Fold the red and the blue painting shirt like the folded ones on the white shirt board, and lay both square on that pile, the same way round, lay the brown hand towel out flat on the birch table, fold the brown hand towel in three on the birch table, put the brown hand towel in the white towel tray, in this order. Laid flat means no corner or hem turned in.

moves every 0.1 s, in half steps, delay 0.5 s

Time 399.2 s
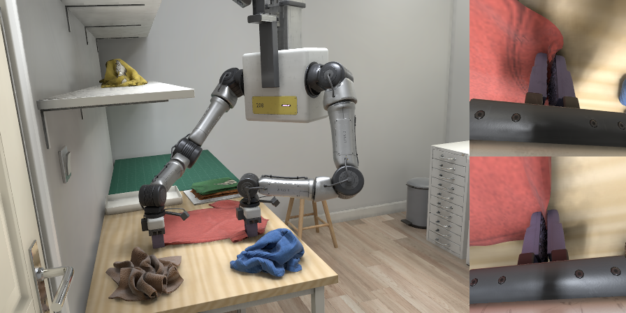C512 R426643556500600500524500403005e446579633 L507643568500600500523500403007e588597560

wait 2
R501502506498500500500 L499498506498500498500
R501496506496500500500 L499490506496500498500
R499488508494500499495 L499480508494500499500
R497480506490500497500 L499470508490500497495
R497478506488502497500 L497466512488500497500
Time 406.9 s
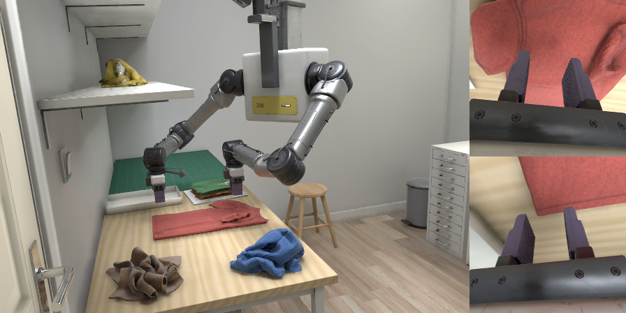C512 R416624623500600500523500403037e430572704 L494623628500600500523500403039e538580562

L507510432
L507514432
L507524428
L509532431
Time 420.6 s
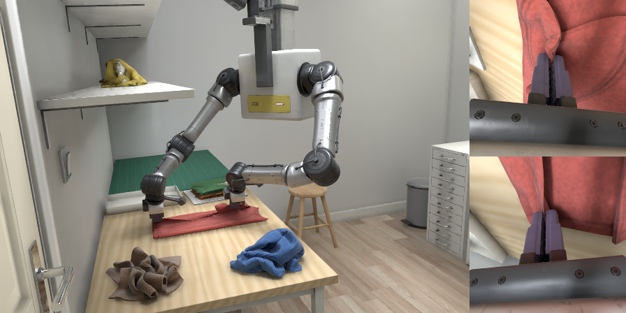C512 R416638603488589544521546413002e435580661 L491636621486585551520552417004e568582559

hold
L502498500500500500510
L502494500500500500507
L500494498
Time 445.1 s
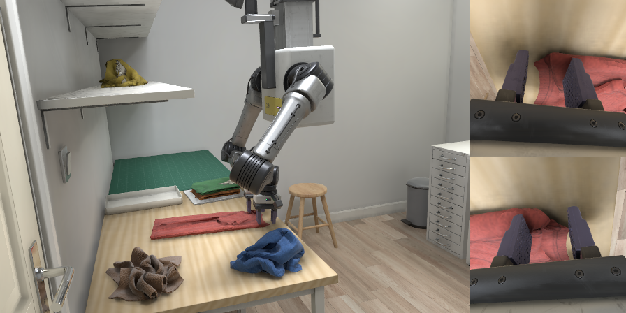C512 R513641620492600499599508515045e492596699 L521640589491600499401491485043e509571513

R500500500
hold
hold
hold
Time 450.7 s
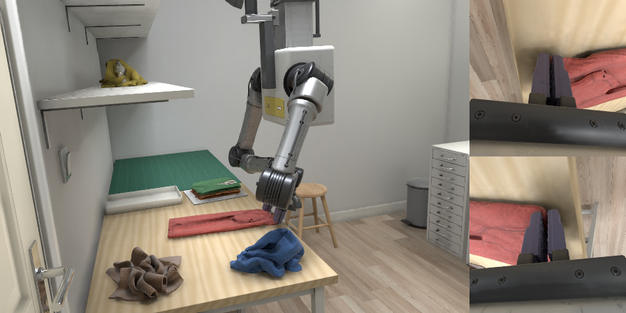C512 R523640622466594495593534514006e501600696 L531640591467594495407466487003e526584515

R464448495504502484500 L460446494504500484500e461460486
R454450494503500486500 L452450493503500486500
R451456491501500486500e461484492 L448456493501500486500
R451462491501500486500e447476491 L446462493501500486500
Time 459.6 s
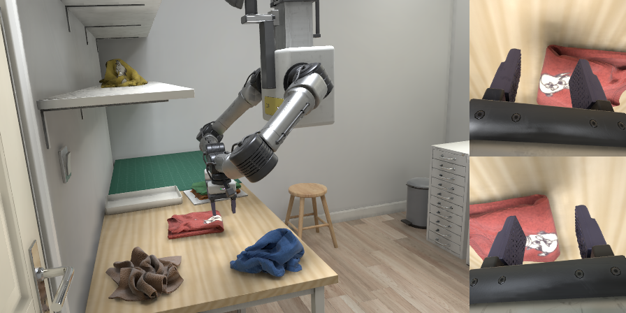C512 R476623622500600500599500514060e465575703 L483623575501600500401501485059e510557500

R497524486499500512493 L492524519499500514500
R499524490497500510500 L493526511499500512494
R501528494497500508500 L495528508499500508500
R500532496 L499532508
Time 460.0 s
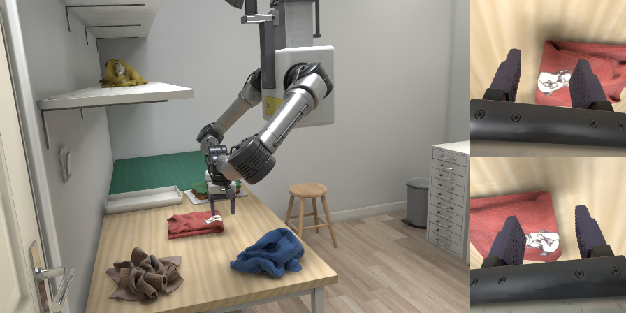C512 R476626619494600499599506515060e465576701 L482625578495600499401494486059e509560502

R500532496 L500532504
R500530498 L500530502
R500526498e502502496 L500528502e499506508
R500522500 L500522502
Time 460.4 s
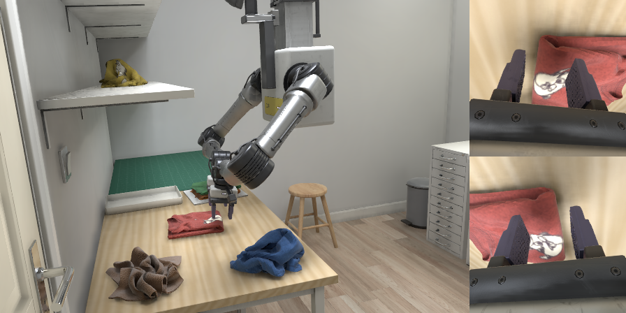C512 R475631616485599498598515515050e467578698 L480631582485599498402485486050e508564507

R498514500 L498512500
hold
hold
R500500500 L500500500
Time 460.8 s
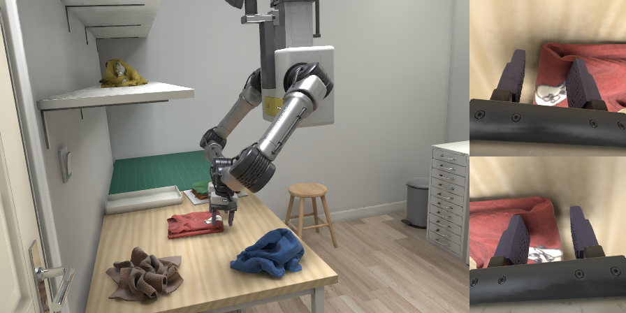C512 R475638616485599497598516515050e469581697 L480638583485599498402484486050e509568509

R500500500
L500502500
R500504500
R500506500 L500502500
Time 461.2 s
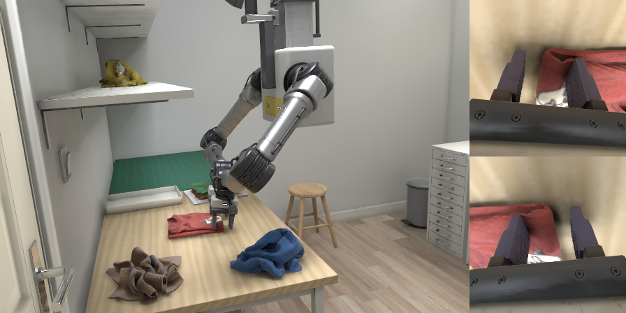C512 R475640616485599497598516515050e469581696 L480640583484599498402484486050e509568510

R498506500 L500502500
R498506500 L500504500
R500506500
R500506500500500502495 L498502500500500502495
R496506500500500504500 L496502500500500504500
R494506499500500504489 L496502500499500506489
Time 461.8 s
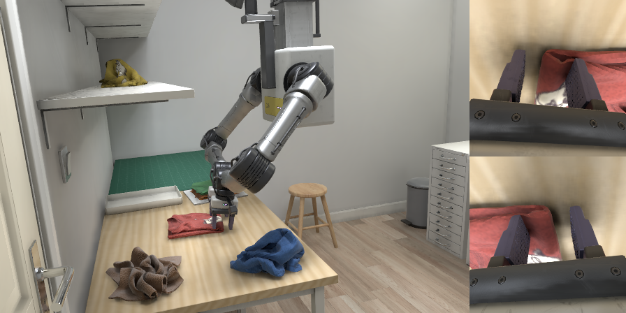C512 R475641616484599497598516515050e469581696 L480641583484599498402484486050e509568510

R492504499499500506500 L494500499497500506500
R490504499499500508483 L494500499497500506492
R488504499499500508500 L492500499499500506500
R490502499499500506493 L494500497499500506495
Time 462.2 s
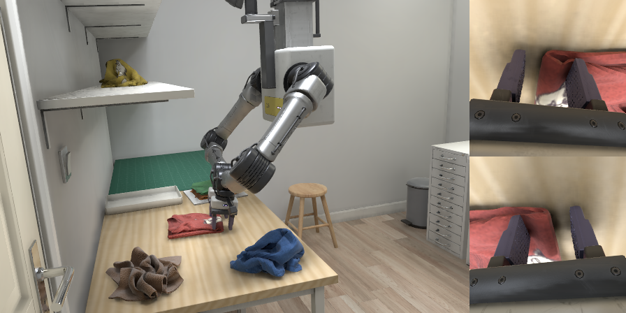C512 R475642616483599497597517515050e470581696 L479641583483599497402483486050e509569510

R494502499499500506500 L496502498499500506500
R496502500499500506493 L494502499499500506493
R494502499497500506500 L492502499499500506500
R494504499497500506494 L492502499499500506494
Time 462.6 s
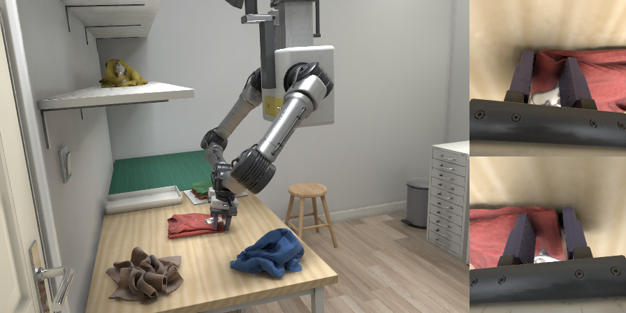C512 R473642615479598497597521515033e470582696 L478641583479598496403479486033e510569511

R494504499499500506500 L494502499499500506500
R496504500499500506493 L494502497497500506494
R494504499499500506500 L494502497497500506500
R494504501499500506493 L494502499499500506496
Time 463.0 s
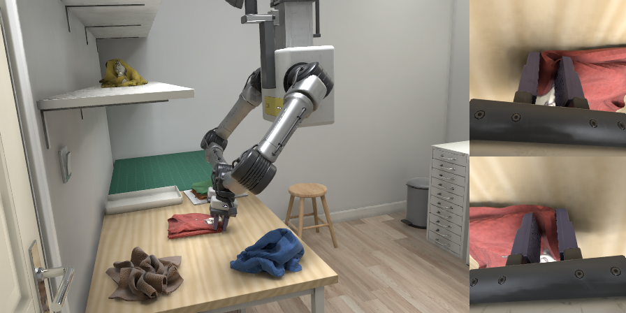C512 R472642615475597496596525514022e470582696 L477641583474597496404474486022e510569510

R494502501499500506500 L494502497499500506500
R494504501500500504495 L492502497499500506495
R494506499500500504500 L492502497499500506495
R496506500500500504500
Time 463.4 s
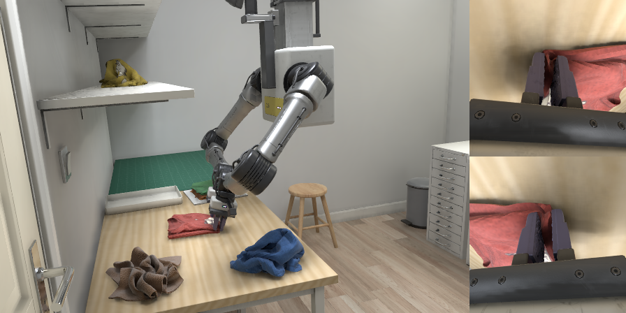C512 R471642615470595495594530514013e470582696 L476642582470595495406470487012e510570511

L498502498498500502500
L498504500
L498504500
R500504502 L498504498
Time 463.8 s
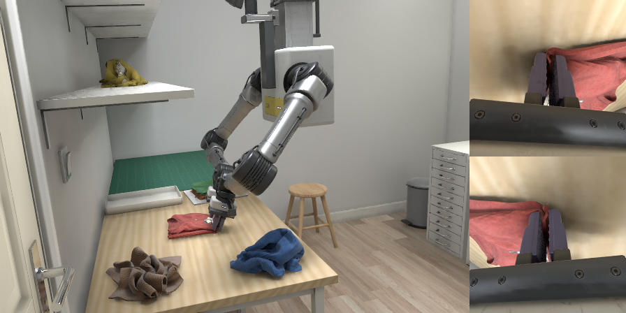C512 R469642615466594494593534514008e470582696 L474641582466594495407465487008e511570511

hold
hold
hold
R500506500502500500500
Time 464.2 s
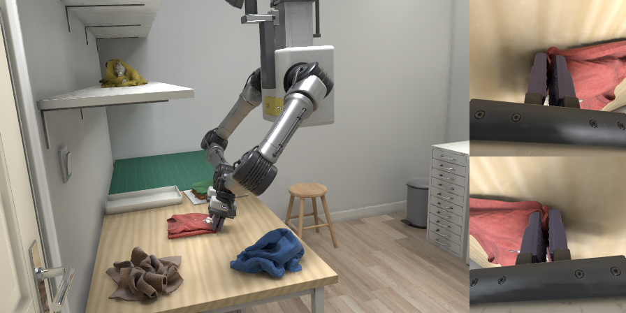C512 R469642615465593494592536514008e470582696 L474641582464593494408464487008e511570511

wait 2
R498498502 L498498498
R498490502 L498488498
R496478500500502498500 L496476498502498498500
R496466500 L496466498
R494456499502500498500 L494458499500500498500
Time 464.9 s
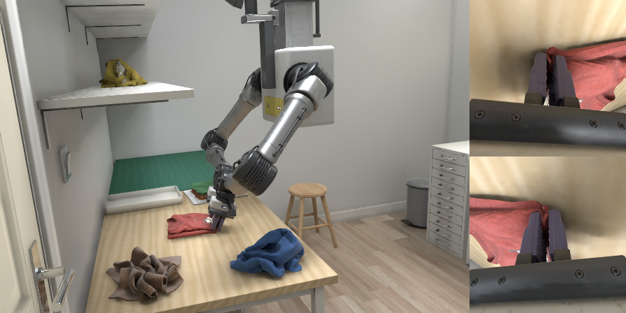C512 R469642615464593494592536514008e470582695 L474642582464593494408464487008e511570511

R494450499 L494452499500498496500
R490448497500498498500 L492448497
R490450497500498496500 L492450497500498498500
R490450497500498498500 L492450497500496498500
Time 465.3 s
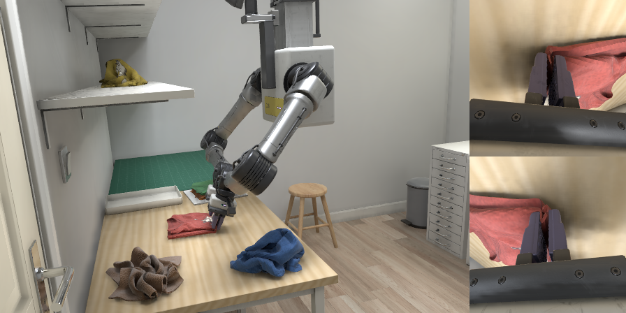C512 R469639615465593495592535514007e469581696 L474639582465593495408464486007e511569510

R488450497500496498500 L492450499500496498500e483474492
R488450499 L492450499500498498500
R486450499502498498500e478474496 L490448499500498498500
R488448499500498498500e478472496 L492448499500496498500
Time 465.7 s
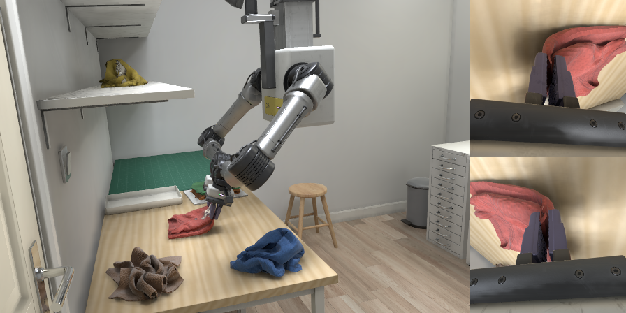C512 R467629614466594495593534515007e466578696 L472628582467594495407466485007e509565508

R490450497500496498500 L496452500500496498500
R494450499500494498500 L498450502500494498500
R494448499502490498500 L502450500500490496500
R494450499502488496500 L502450502500490496500
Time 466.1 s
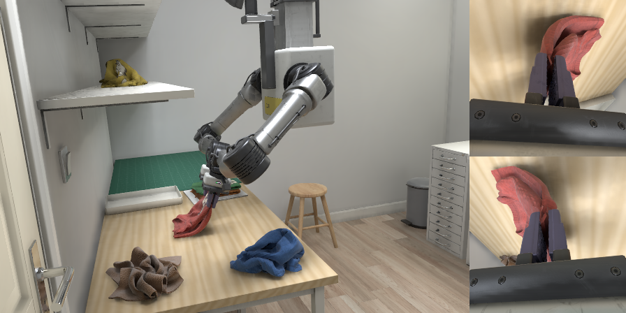C512 R465617614468595495593532517007e462574696 L471617581468595494407468483007e505560506

R494450499500488496500 L504450502500488498500
R496450500500488496500 L508450505500488498500
R496450500502488496500 L510450505502488496500
R496452500502490498500e476462496 L510452505500488496500
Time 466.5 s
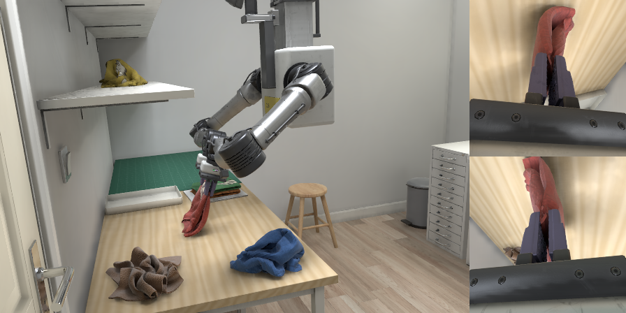C512 R463606613470595494593531520007e457569695 L470606581470595494407469480007e503555505

R496456500500490498500e472450499 L510456505500490498500
R498466502500492498500e476456500 L508464505500492498500e485480505
R500474502500494498500 L508476503500494498500e486476503
R500486500500496498500 L506486501500496498500e490482501
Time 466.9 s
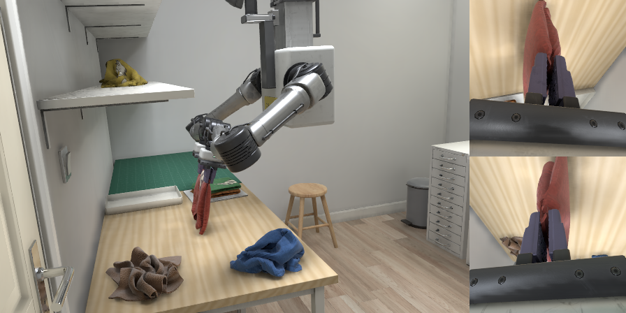C512 R462595613473596492592528529007e454563695 L471594582473596492408471472007e500551506

hold
R500500500
hold
hold
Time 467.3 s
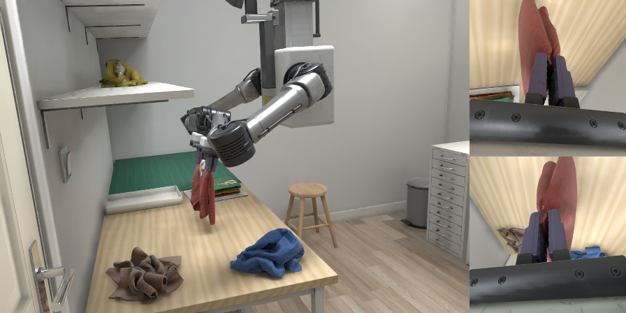C512 R461585614475596491590527535007e448554695 L473585583476596490410474464007e497548507

hold
L500500500
hold
hold
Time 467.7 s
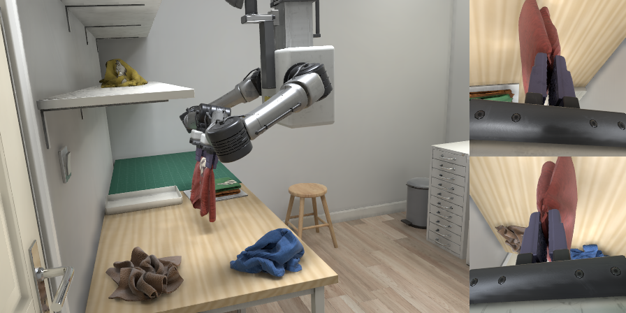C512 R461583614476597491589526537007e448553695 L473583583477597490411475463007e495545507

hold
hold
hold
hold
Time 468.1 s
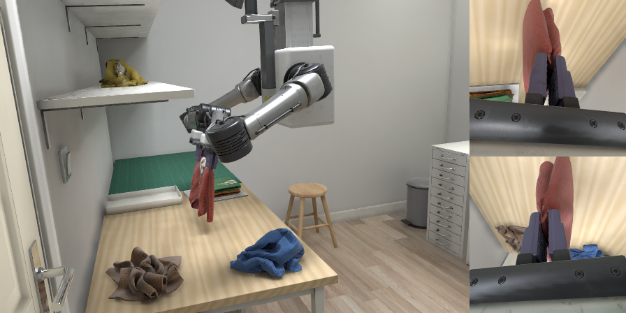C512 R461583614476597491589526537007e448553695 L473583583477597490411475463007e495545507

hold
hold
hold
hold
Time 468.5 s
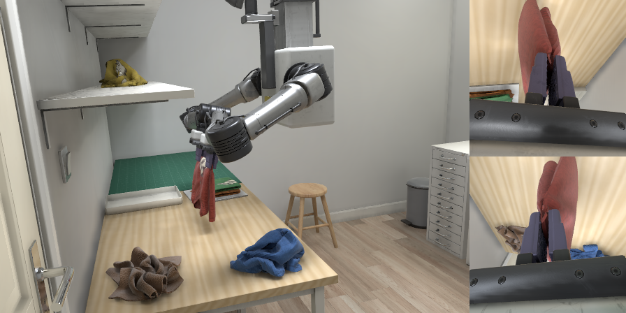C512 R461583614476597491589526537007e448553695 L473583583477597490411475463007e495545507

hold
hold
hold
hold
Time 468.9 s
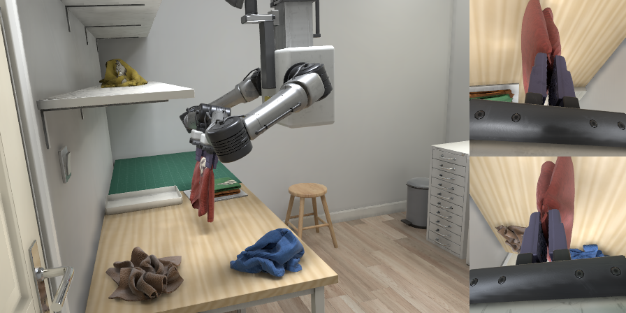C512 R461583614476597491589526537007e448553695 L473583583477597490411475463007e495545507

hold
hold
hold
hold
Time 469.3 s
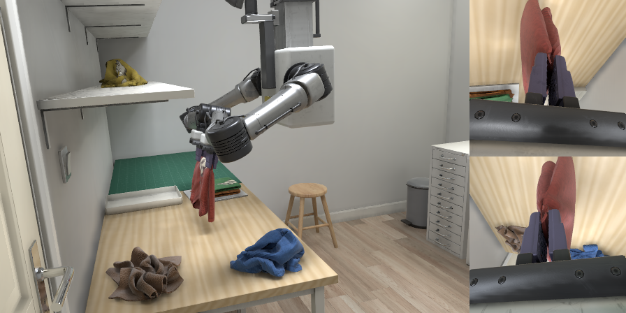C512 R461583614476597491589526537007e448553695 L473583583477597490411475463007e495545507

hold
hold
hold
hold
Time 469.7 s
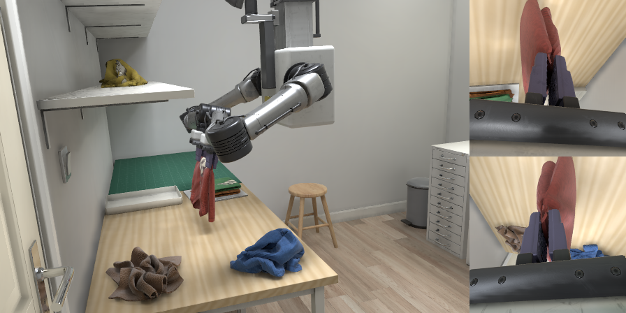C512 R461583614476597491589526537007e448553695 L473583583477597490411475463007e495545507

R500492500e500492500 L500492500e500492500
R500478500e500478500 L500478500e500478500
R498464500e500464500 L498466500e500464500
R498462500e500460500 L498462500e500460500
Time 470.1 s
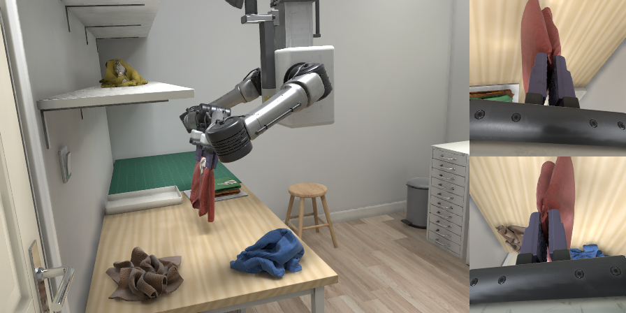C512 R461583614476597491589526537007e448553695 L473583583477597490411475463007e495545507

R500470500e500468500 L500468500e500468500
R502484500e500484500 L502484500e500484500
hold
hold
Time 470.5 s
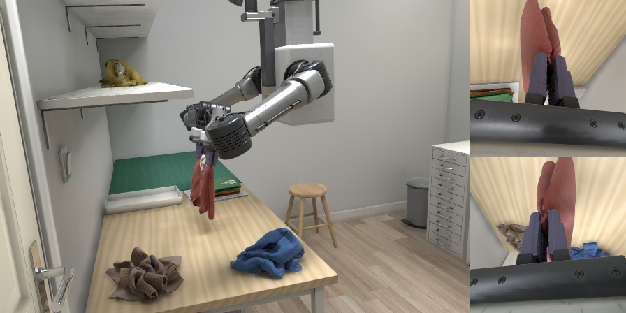C512 R461580614476597491589526537007e448550695 L473580583477597490411475463007e495543507

hold
hold
hold
B500496500
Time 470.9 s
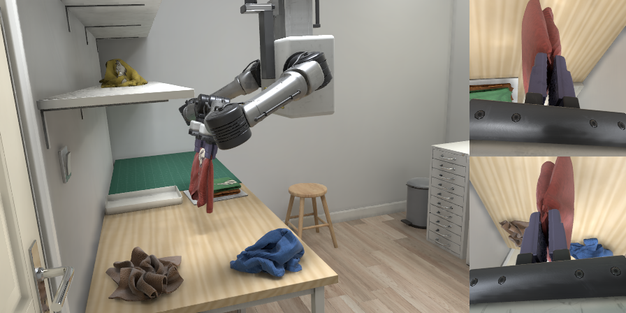C512 R461575614476597491589526537007e448544695 L473574583477597490411475463007e495536507

B500488500
B500478500
B500467500
B500457500
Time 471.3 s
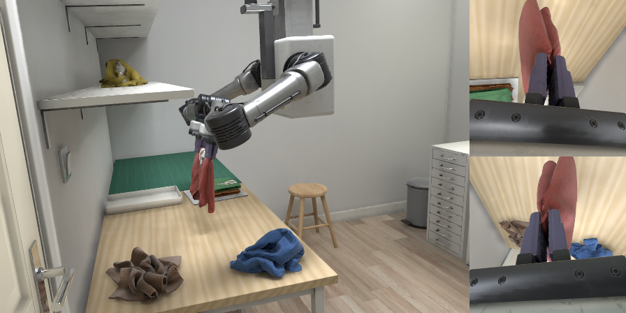C512 R461575614476597491589526537007e448544695 L473574583477597490411475463007e495536507

R498500504 B500450500
B500444500
B500438500
B500435500
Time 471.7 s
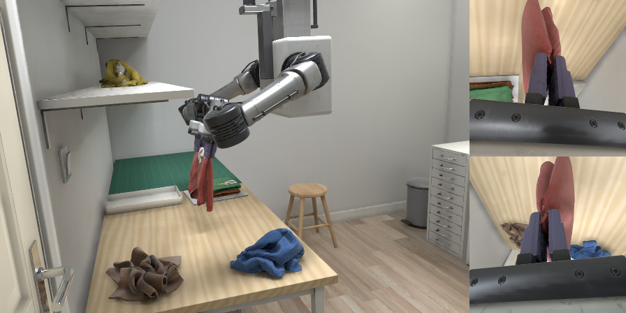C512 R459575620476597490589526537007e446544699 L472574589477597490411475463007e494536512

B499434500
B499434500
B500437500
B501440500
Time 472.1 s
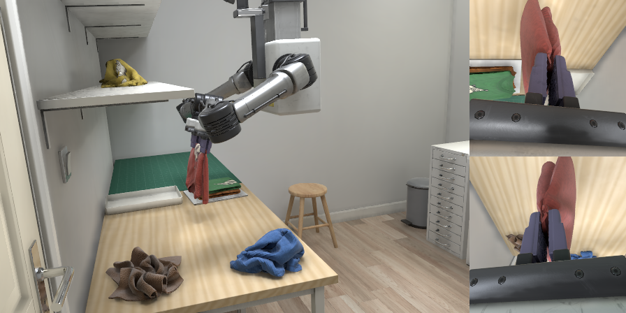C512 R453575642476597490589526537007e441544720 L466574612477597490411475463007e488536532

B500446500
B499452501
B500461500
B500470500
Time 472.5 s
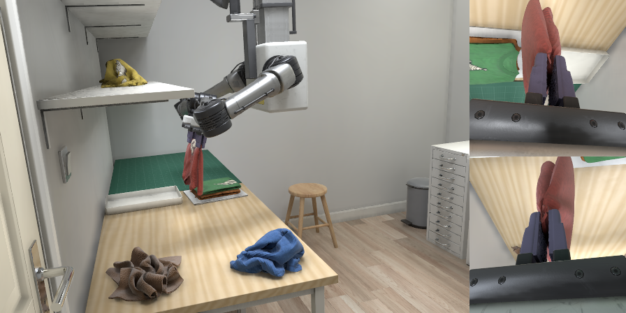C512 R446575671476597491589526537007e433544748 L458574640477597490411475463007e481536561

B500480500
B500490500
hold
hold
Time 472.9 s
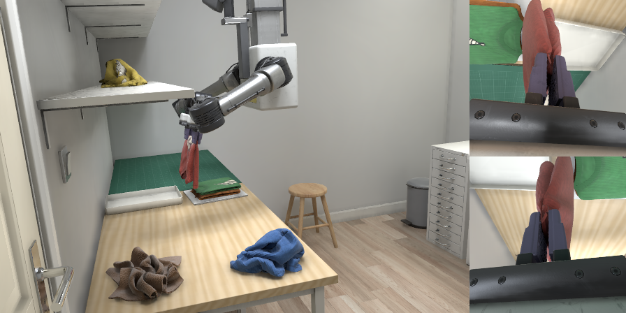C512 R440575693476597491589526537007e427544772 L452574663477597490411475463007e474536584

hold
hold
hold
hold
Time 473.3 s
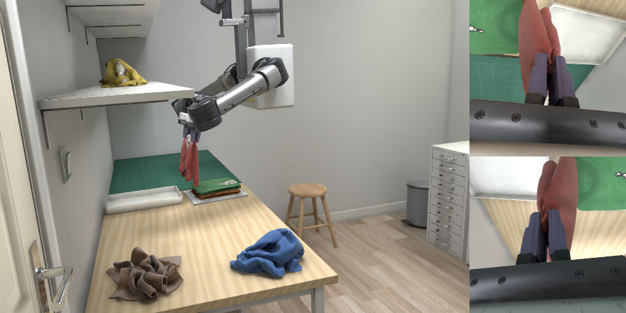C512 R437575700476597491589526537007e424544781 L450574670477597490411475463007e472536594

hold
hold
hold
hold
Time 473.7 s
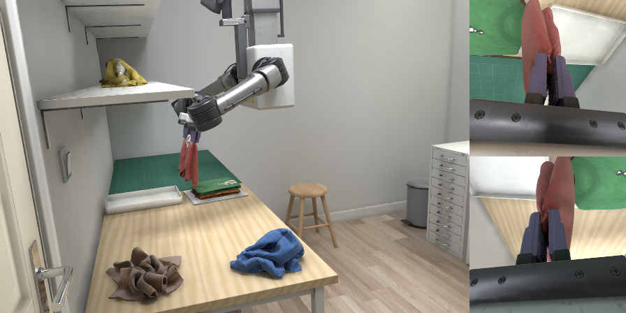C512 R437575700476597491589526537007e424544781 L450574670477597490411475463007e472536593

hold
hold
hold
hold
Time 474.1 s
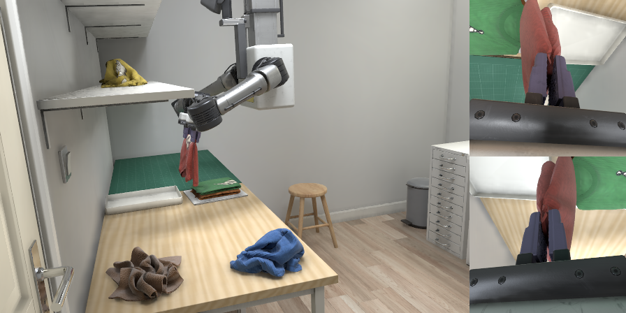C512 R437575700476597491589526537007e424544781 L450574670477597490411475463007e472536593

hold
hold
hold
hold
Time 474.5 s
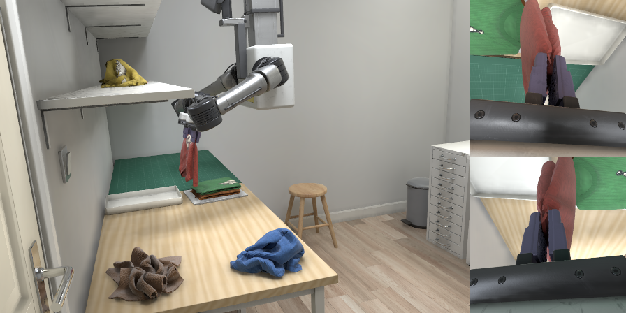C512 R437575700476597491589526537007e424544781 L450574670477597490411475463007e472536593

hold
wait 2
R500506502 L500506502
R500514504 L500514504
R503522508 L503524508
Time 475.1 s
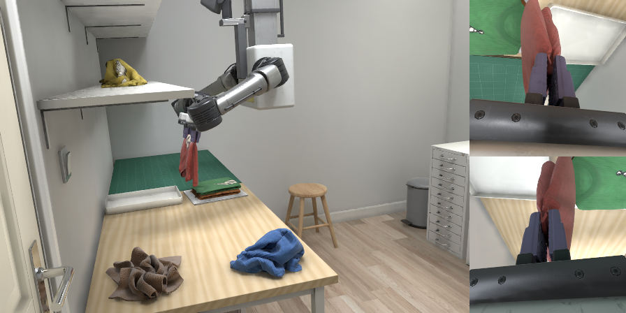C512 R437575700476597491589526537007e424544781 L450574670477597490411475463007e472536593

R505526511 L505528509500500502500
R511530511498500502500 L511530509500500504500
R515530510497500506500 L517530510497500506500
R523530508497500506500 L523530510497500506500
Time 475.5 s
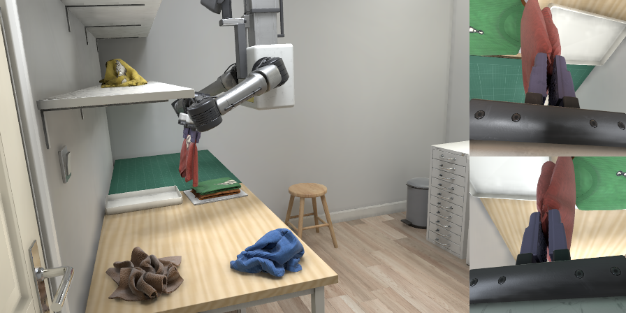C512 R437575700476597490589526537007e424544781 L450575670477597490411475463007e472537594

R525530508497500506500 L525530510497500506500
R527530511497498506500 L525528510497500506500
R525526510497498506500 L525528510497500506500
R525526512497500506500 L525528510497500506500
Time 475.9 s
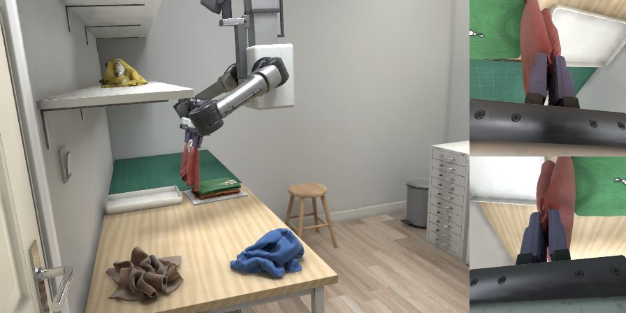C512 R439582702475596490589527536007e426547784 L451582672475596489411472463007e472540595

R525526510497500508500 L527526511497500506500
R527526511497500508500 L527526511497500508500
R527526511497500506500 L527526511497498508500
R527526513497500506500 L527526513497500506500
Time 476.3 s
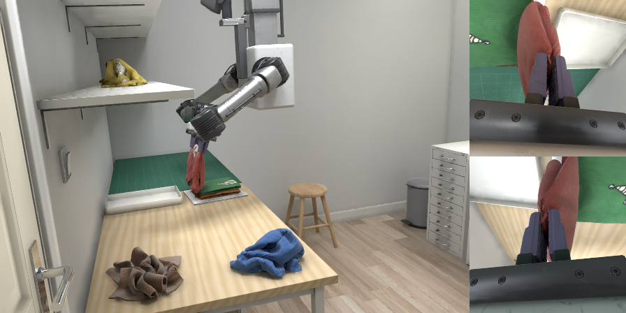C512 R445588704471595488587532537007e429552786 L457588674470595487412468464007e473546598

R527526513497500508500 L527526513497500506500
R527526511497500506500 L527526511497500506500
R527526511497500506500 L527526511497500506500
R525526510497500508500 L525526510497500508500
